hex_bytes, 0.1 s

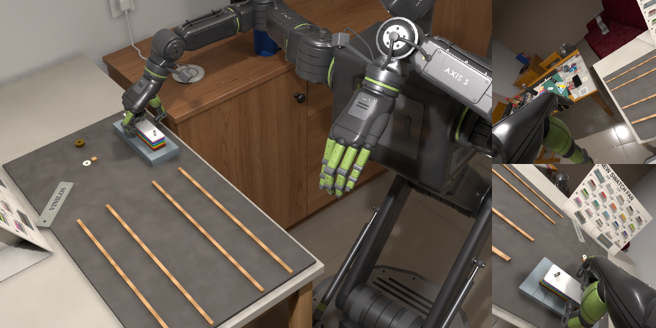R -315 1044 1364, -2 100 4, -80 1 -60, 30, tips 16 16 108, 16 78 108, 6 43 73, -10 40 64, -21 38 58. L 127 755 857, 0 100 0, 68 0 74, 96, tips 15 12 123, 21 -106 124, 4 -106 125, -13 -107 122, -28 -104 102. Base. Camera 1945, -4 65 76, 100 6 0

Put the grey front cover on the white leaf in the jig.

800800800800800800AE4800800800800800800800800800800800800800800800800800800800800800000800800800800800800800800800800800800800800800800800800
